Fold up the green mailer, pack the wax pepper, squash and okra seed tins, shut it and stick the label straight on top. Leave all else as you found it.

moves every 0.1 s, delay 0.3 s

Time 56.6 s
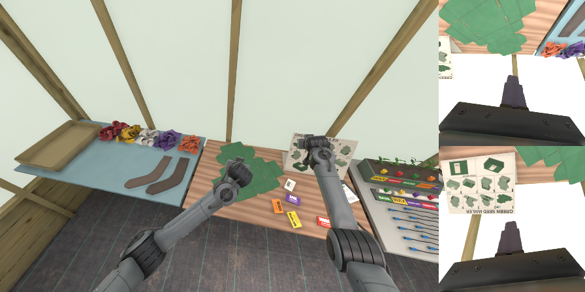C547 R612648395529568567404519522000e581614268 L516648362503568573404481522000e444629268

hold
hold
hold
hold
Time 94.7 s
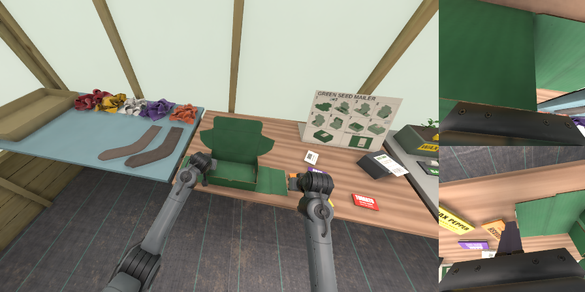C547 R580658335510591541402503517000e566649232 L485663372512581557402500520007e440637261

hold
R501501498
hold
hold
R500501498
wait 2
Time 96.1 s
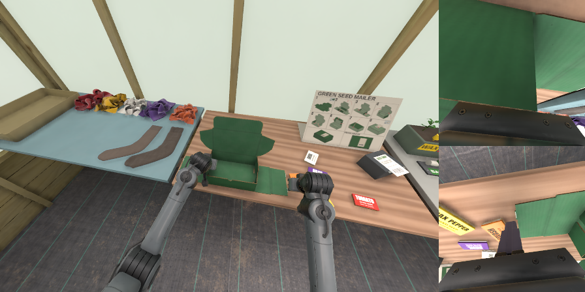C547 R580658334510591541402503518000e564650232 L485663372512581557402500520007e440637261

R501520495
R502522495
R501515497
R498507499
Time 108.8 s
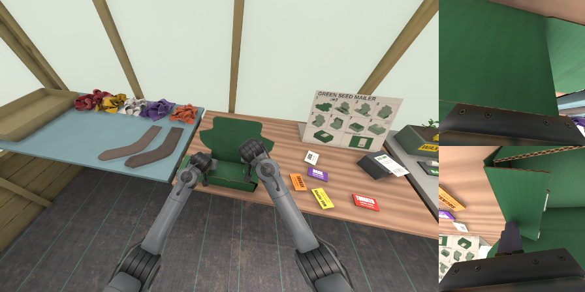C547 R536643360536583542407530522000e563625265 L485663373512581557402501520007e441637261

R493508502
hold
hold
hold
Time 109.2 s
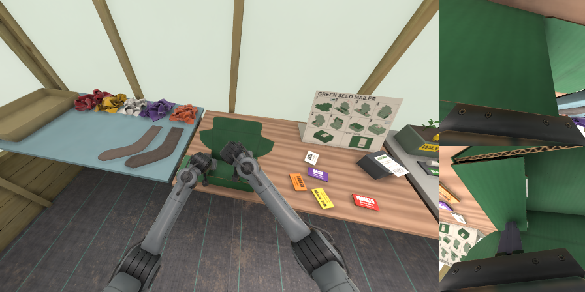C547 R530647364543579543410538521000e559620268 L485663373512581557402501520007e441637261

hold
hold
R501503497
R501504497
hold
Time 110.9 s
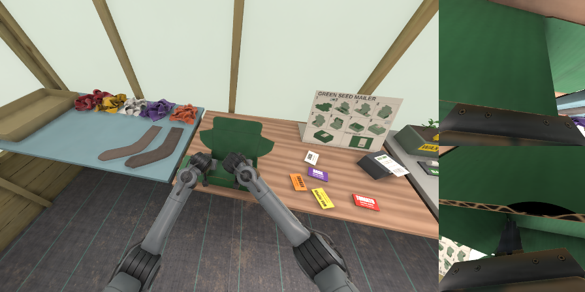C547 R535662364542579544409537520000e564625265 L485663373512581557402501520007e441637261

R511502495504499499500
R508498496509497499500
R507496497511496499500
R507496497511496499500e526494497
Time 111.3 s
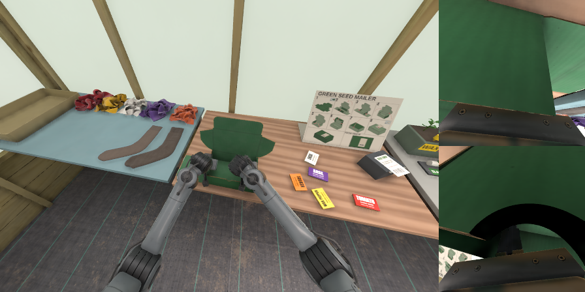C547 R540663362542578547409537520000e569627262 L486663373512581557402500520007e441637261

R506501497508498499500
R506508497
R505515497
R505519496
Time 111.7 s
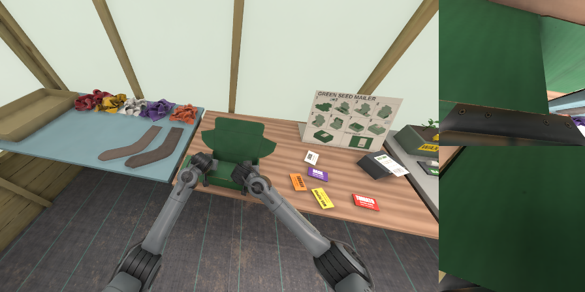C547 R540661362540570559408534521000e577626261 L486664372512581557402500521007e441637261

R505518497
hold
hold
hold
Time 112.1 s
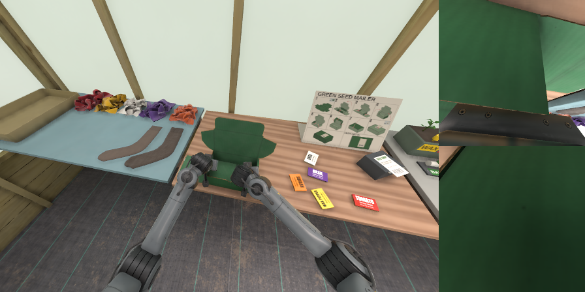C547 R540663362540570559409535521000e577626261 L486664372512581557402500521007e441637260

R509512495 L502513495
R512509494 L508510494
R516506492503501500500 L513506492
R517503491 L514504492500499500525
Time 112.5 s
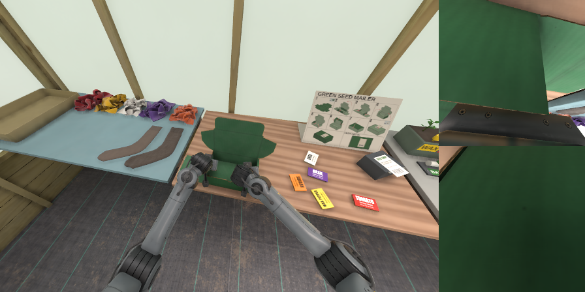C547 R540663362540571558409535520000e577626260 L486664372512581557402500521007e441637260

R511500494503501500500 L509503494
R500496499503501501532
R489488500501501507500
R483480499499501513500
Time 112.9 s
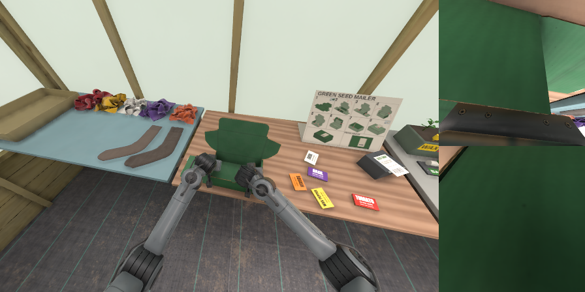C547 R545662360541571557409535522000e580627259 L491663371513581557402500522007e442636261

R488471499500501515500
R497464499502501514500 L500500498
R511467497503501513500 L500486496501501500500
R521477494503500512500 L499468494501502500500
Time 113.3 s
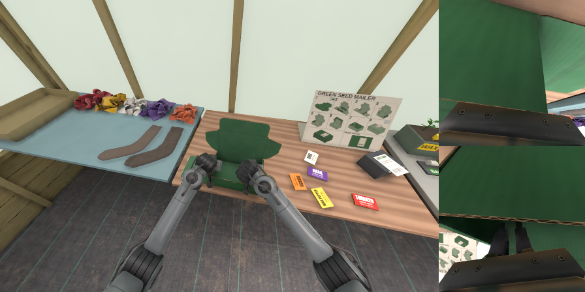C547 R540654360530577556405520523031e574632257 L491663371512582557402500521032e442636261

R522496495502500508500 L499460494500502500500
R517514497500500505500 L497462496
R508532499 L486471500498501501500
R501544499500500501468 L473482503496501501500
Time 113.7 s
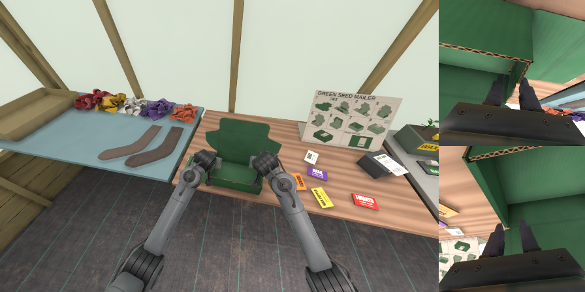C547 R548645358516579559403502524032e570638250 L490650368513581557403500523032e444636261

R500540499500501500500 L462493506495501501500
R500528499 L455501509495500501468
R500514500 L454506512495500502500
R500509500 L454509514496500502500
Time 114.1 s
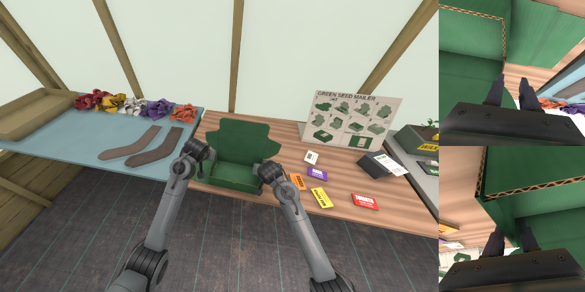C547 R549660357514580558403500524030e574641245 L480643370513584552403500525032e446634263

L457514513496500501500
L460519511496499501500
L469529508496499503500
L480536505495500505500
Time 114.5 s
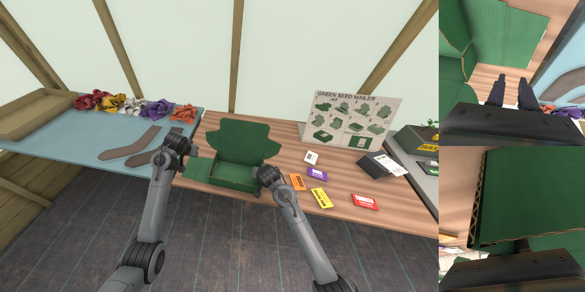C547 R549662357515580559403500524013e574641244 L457648376512588546403500525007e442631267

L490525502497500504500
hold
hold
L500501498
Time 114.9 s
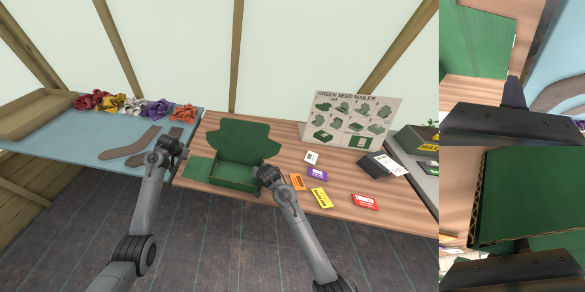C547 R549662357514580559403500524013e574641244 L450659379507591541403496524000e436629269

L499503498
R500510498 L499511498
R500511498 L500519497499501500500
R501512498 L500518497
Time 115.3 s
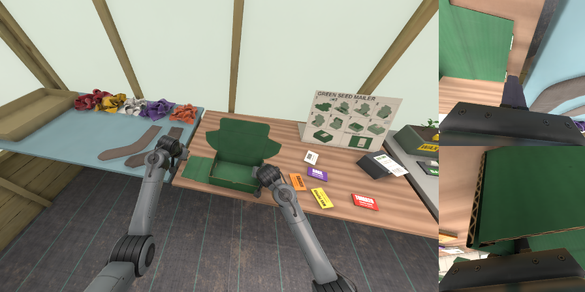C547 R549662358514580559403500524013e574641244 L450659378507591541403496524000e436630269

R501513498 L500510499
L502505498
L505504497
L508504496
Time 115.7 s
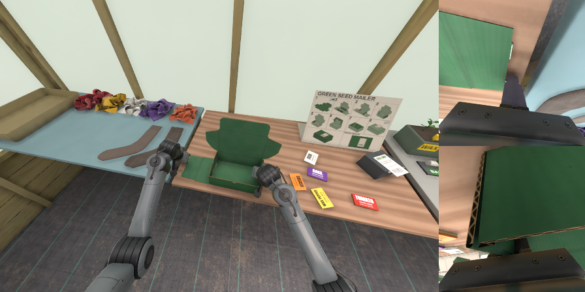C547 R549662358514580559403500524013e574641244 L450666378507591540403496525000e435631268

L512504495
hold
L508504496
hold
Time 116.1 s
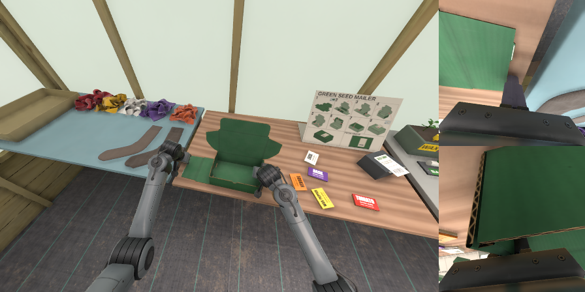C547 R549662358514580558403500524013e574641244 L452666378506591541403496524000e436631267

hold
L507500496
L508496496
L508490496
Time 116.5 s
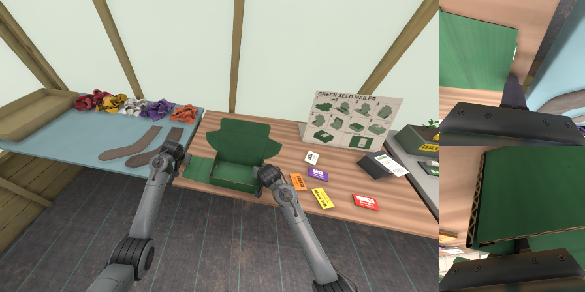C547 R549662358514580558403500524013e575641244 L452665378506591541403495524000e436631267

L509486496
L512483496
L515481495499501498500
L521481493496501495500
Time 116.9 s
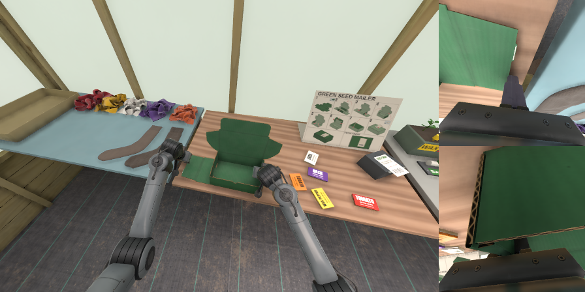C547 R550662358514580558403500524013e574641244 L453661377506591541403495524000e437631268

L526484491494501492500
L533493490493501489500
L535504489492501488500
L529519489495501494500
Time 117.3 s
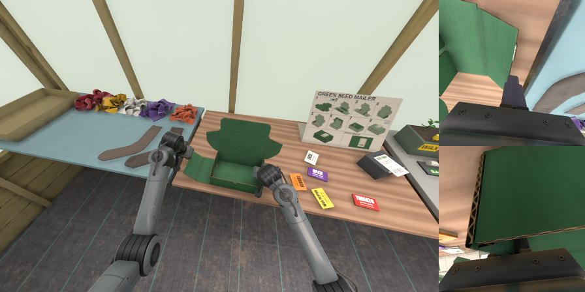C547 R550662358514580558403500524013e574641244 L460651376513592536403504525000e443628270

L517527493499500502500
L502529496501500508500
L494530499502500510500
L498523498501500507500
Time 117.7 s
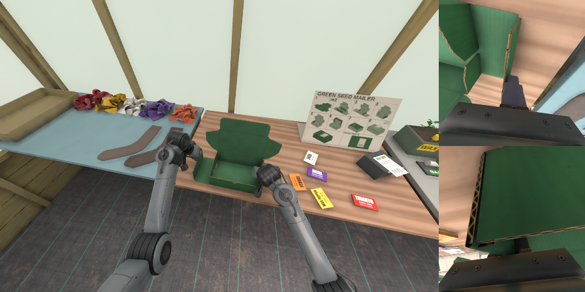C547 R549662358514580558403500524013e574641244 L470657373518593531404510525000e448627269

L505512496
L506502496500500499500
L507497496500500497500
L508489495500500495500
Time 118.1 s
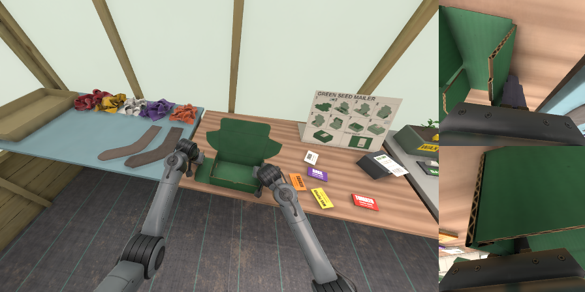C547 R550662358514580558403500524013e574641244 L469665373508594533403500525000e444629268

L510482495500501493500
L514479494502501491500
L519479493503500490500
L524482491503500495500
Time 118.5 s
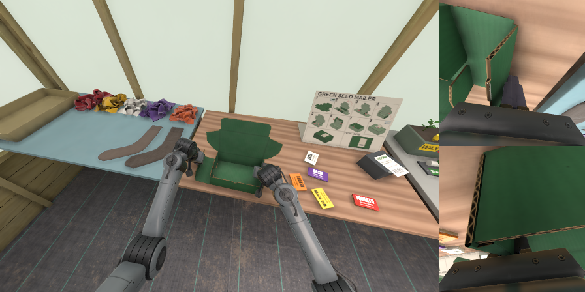C547 R550662358514580558403500524013e574641244 L470659373515593534403506525000e446629268

L529484490504500502500
L530486492504500508500
L528489494505500512500
L524486497507500513500
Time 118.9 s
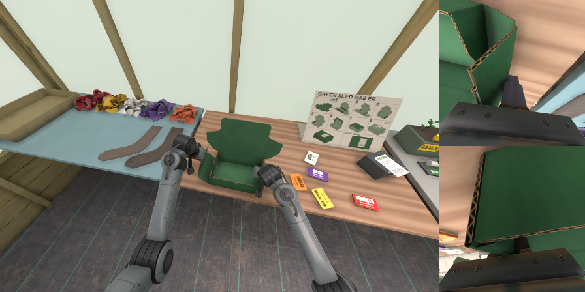C547 R550662358514580558403500524013e574641244 L479648371516590541403506525000e450630266

L521483498508501513500
L523488497507501513500
L525498496505501512500
L524506496506501511500
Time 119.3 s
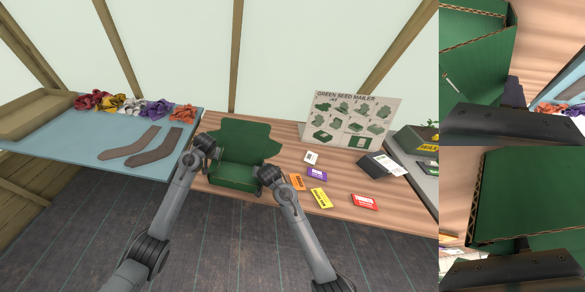C547 R550662358514580558403500524013e573641244 L490642370497587550405483525000e446627270

L522510497506501509500
L518513498504501507500
L515513498502501505500
L508509498
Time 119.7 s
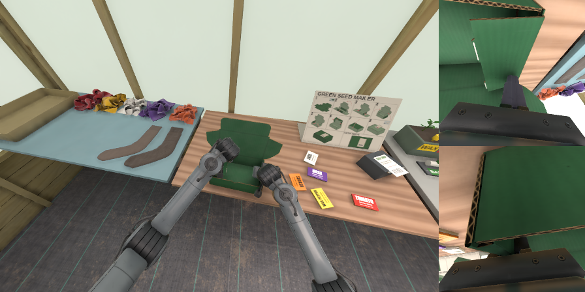C547 R550662358515580558403500524013e574641245 L499644369485581557409467523000e446621274

hold
hold
L502512500
L504522501
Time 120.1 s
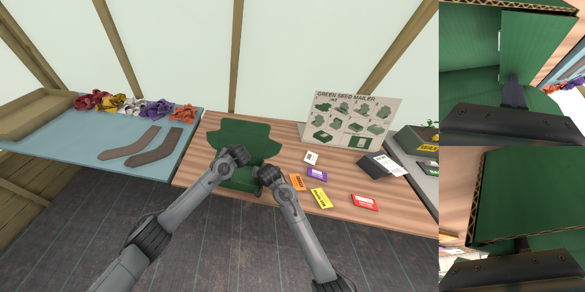C547 R550662358515580558403500524013e574641245 L504647369482579558410462523000e449619276

L501525500
L495525500
L488525501
L483522501
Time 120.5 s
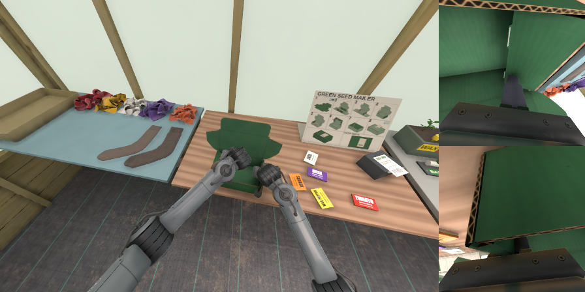C547 R550662358515580558403500524013e574641245 L505654370482579558410462523000e450619275

L481515502
L480511502
L481508502
L484505501500499500500
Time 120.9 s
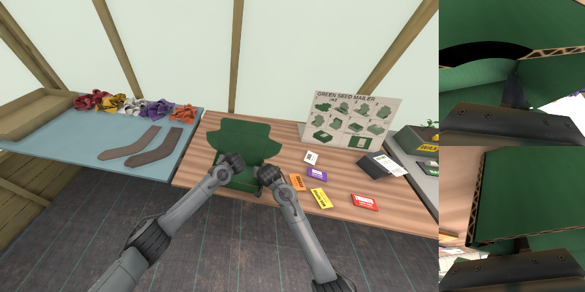C547 R550662358515580558403500524013e574641245 L500662372482579559410463523000e447622274

L488501500504501498500
L491498500508503497500
L492496499510504496500
L493495500511503496500e473504498
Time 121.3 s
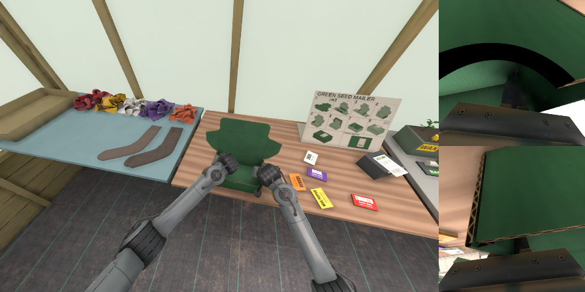C547 R549662358514580558403500524013e573641245 L496663373486577562410464524000e442624273

L493501500507502497500e480501500
L493508500503501499500e490501499
L493514500
L493519499
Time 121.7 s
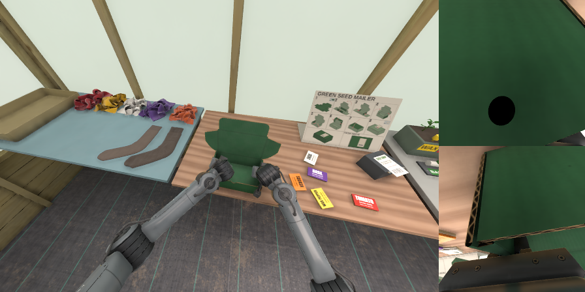C547 R548662358513580558403500523013e573641245 L496661373492571570409466524000e433626272

L493519499
hold
hold
R502510496501501499540 L498507498
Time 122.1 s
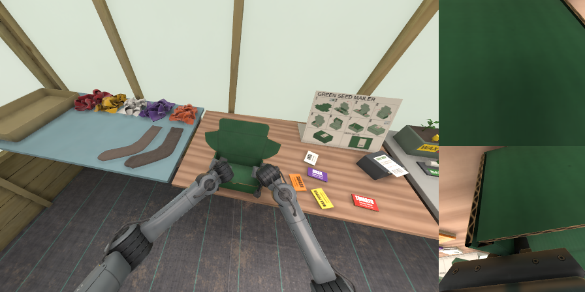C547 R549662358514580558403499523013e573641244 L495663373491570571409465523000e434626272

R502508496501500499540 L502499495501499498500
R501506497501500499540 L507496491500499494500
R501504497501501499540 L512495487499499491500
R500502498501500499540 L514497482497499487500
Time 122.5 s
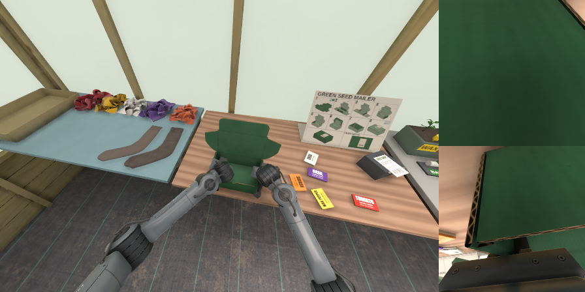C547 R549662358513580558403500523013e573641244 L496662372490571570409465523000e434626272

R499500498500500499535 L513500481495499485500
R499498496496500501500 L507501488496500490500
R498495493492500502500
R497492492489500503500 L499500501
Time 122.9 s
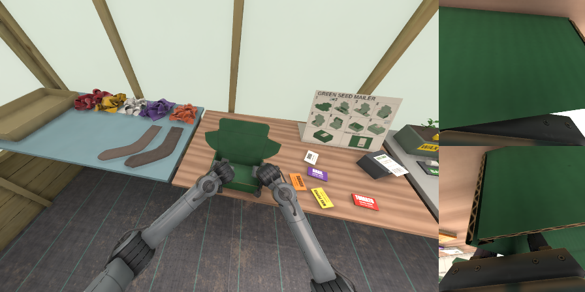C547 R549661357514582556403501524054e573641245 L502661365504576565404485523000e436632266

R498493492489500502500
R498497495493500501500
R500500498 L501501499
hold
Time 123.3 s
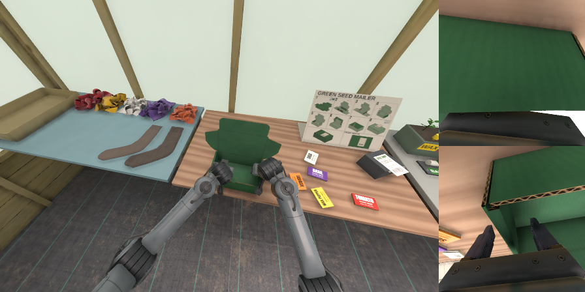C547 R548659354511589544403500523072e563641248 L501661365505576565404486524000e436634265

hold
hold
hold
R499500501
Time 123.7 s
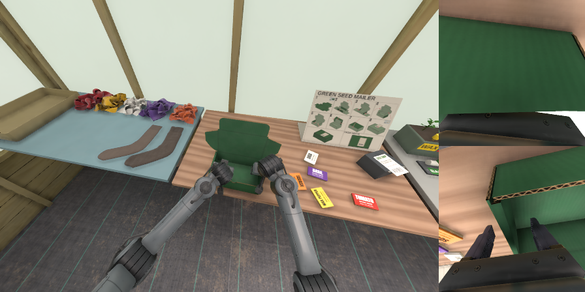C547 R548659354511590543403500524072e562641248 L502661365505576565404486524000e436633265

R499499502
R499499502
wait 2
R500500500
R500498500 L500498500
